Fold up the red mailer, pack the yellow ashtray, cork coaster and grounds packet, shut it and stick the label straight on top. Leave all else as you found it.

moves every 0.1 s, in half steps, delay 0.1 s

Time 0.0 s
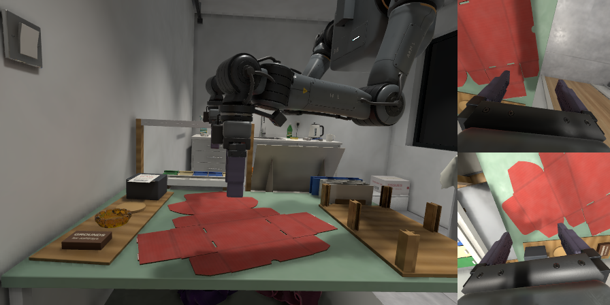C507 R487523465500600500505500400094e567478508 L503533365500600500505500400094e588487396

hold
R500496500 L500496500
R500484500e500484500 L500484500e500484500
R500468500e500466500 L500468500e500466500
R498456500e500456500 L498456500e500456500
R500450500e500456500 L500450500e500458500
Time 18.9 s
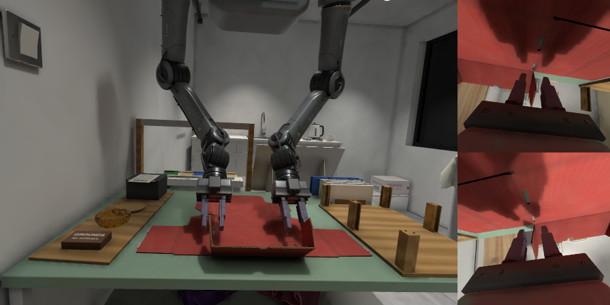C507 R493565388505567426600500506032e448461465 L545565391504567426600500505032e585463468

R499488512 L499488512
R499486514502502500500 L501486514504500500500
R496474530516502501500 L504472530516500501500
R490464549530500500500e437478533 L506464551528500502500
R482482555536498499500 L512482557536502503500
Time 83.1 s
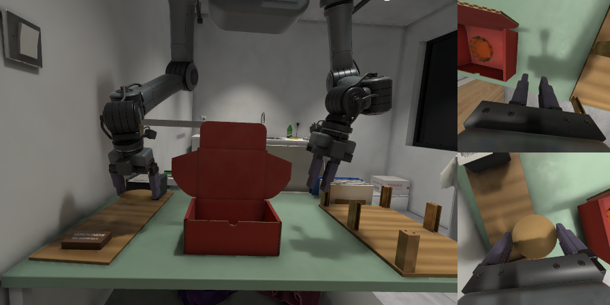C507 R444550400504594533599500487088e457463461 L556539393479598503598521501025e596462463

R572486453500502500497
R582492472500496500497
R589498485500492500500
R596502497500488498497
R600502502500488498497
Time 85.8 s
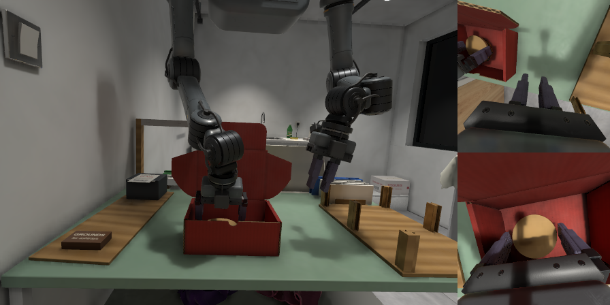C507 R497566396498594533600500504094e462464443 L556539393479598503598521501025e596462463

R498434500
R490416501
R478416500502502500500
R450442498502506500500
R420474496500510500500
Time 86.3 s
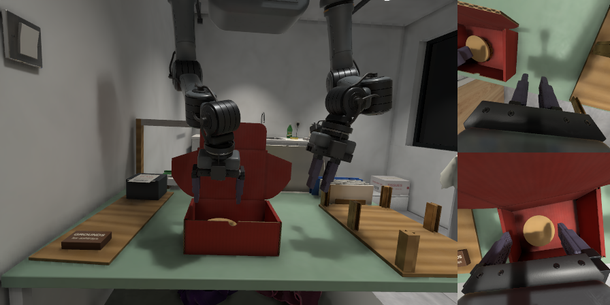C507 R491547395499594533600500502094e462463455 L556539393479598503598521501025e596462463

R400492494500514500500
R396498494502514500500
R396500494502512500500
R396502492500512500500
R397506488500514502500
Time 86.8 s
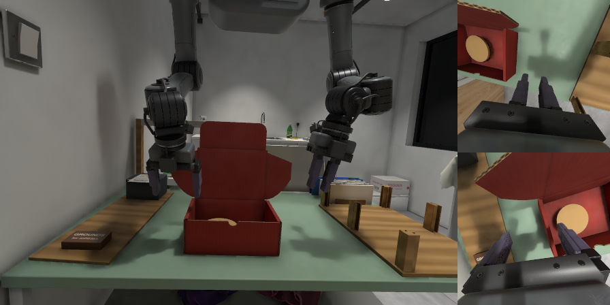C507 R463546393504594534599499490094e462463458 L556539393479598503598521501025e596462463

R401512484500512502500
R403522479500500502500
R406532473500488500500
R410540467500482500500
R413546463498482502500e425496434
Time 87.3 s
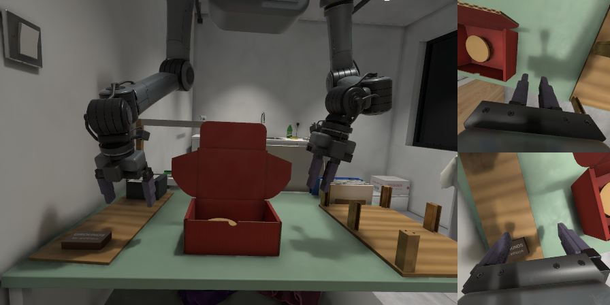C507 R437554387503594534600499493094e451464447 L556539393479598503598521501025e596462464

R415550461498482502500
R421546464500482500500
R452528476
hold
hold
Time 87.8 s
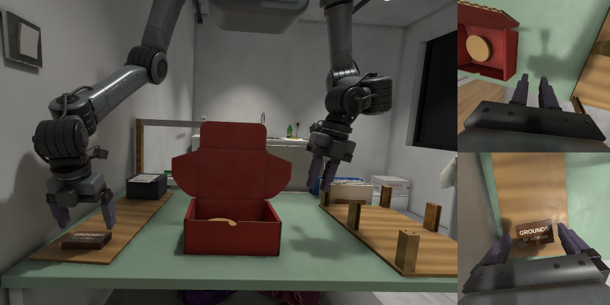C507 R421563379499594534600500504094e437461432 L556539393479598503598521501025e596462463

hold
R500500500
hold
hold
R496522502500498500500
R494540500500496500500
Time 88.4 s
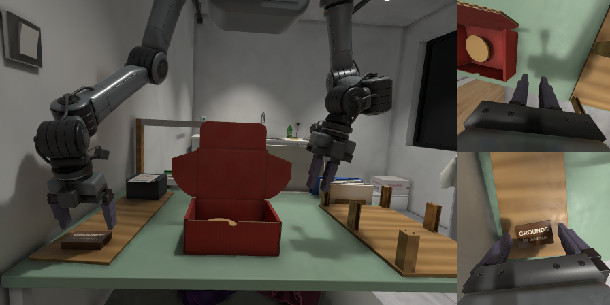C507 R421564380499594534600500504094e437461431 L556539393479598503598521501025e596462463

R494540498
R496528500
R500516502
R500504500
hold
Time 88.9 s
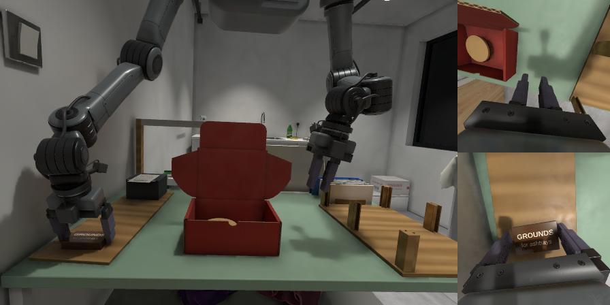C507 R421572380498594534600500506094e436459425 L556539393479598503598521501025e596462463

R500500500500500500497
hold
R500500500
hold
R500500500500500500497
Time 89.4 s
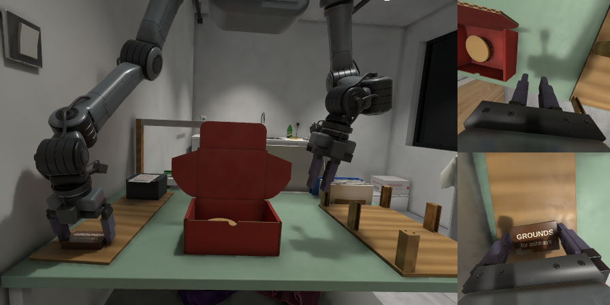C507 R420571380498594534600500506091e436459425 L556539393479598503598521501025e596462463

R500500500
R500500500500500500497
hold
R500500500500500500497
hold
hold
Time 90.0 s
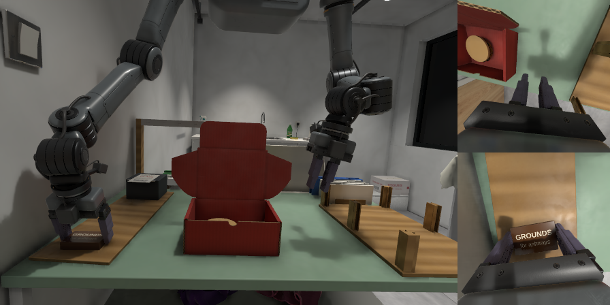C507 R420571380498594534600500506084e435459425 L556539393479598503598521501025e596462463

R500500500500500500497
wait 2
R508460501
R518422505500502500500
R540424523500510500500
R568442533500518500500
R585454539500520500500
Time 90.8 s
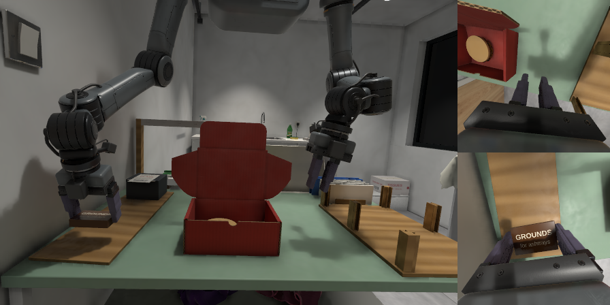C507 R429556384501594533600500499084e444463441 L555539393479598503598521501025e596462463

R591460539500520500500
R594468535502518500500
R598476528502512500500
R601486518500502500500
R601492514500492500500
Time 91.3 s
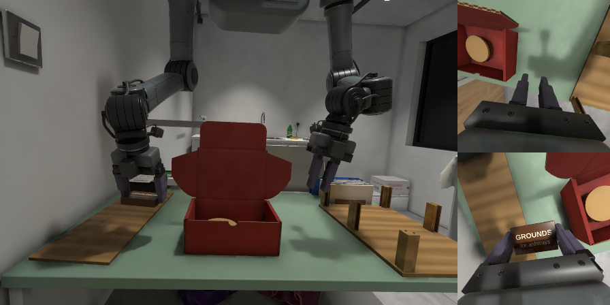C507 R455549392504594533599500487084e459463455 L556539393479598503598521501025e596462463

R602498510502488500500
R604502506500488498500
R606504504500488498500
R604504504500488500500
R604502502500488500500
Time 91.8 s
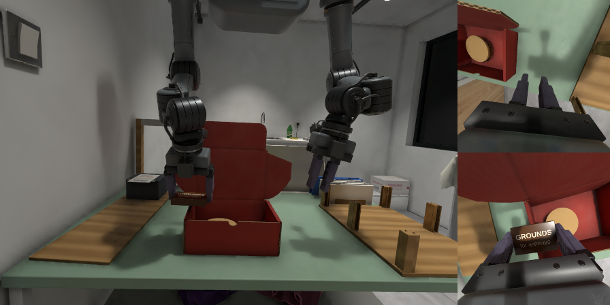C507 R484549394500594534600500499084e461463455 L556539393479598503598521501025e596462463

R596502503500488498500
R560502503
R518500501500498500500
hold
hold
